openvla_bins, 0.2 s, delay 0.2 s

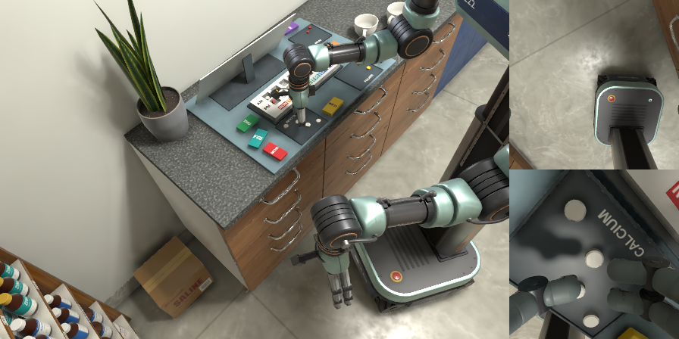R 146 -167 1157, 13 51 85, -5 -85 52, 17, tips 0 -18 130, 12 17 131, -12 16 130. L 165 218 794, 13 56 82, -25 -78 57, 126, tips 0 75 145, 12 -74 147, -12 -74 147. Base. Camera 918, -13 -56 -82

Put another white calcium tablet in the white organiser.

128 129 128 128 128 128 35 128 128 128 128 128 128 128 128 128 128 128 128 128 128 128 255 128 128 128 128 128 128 128 128 128 128 128 128
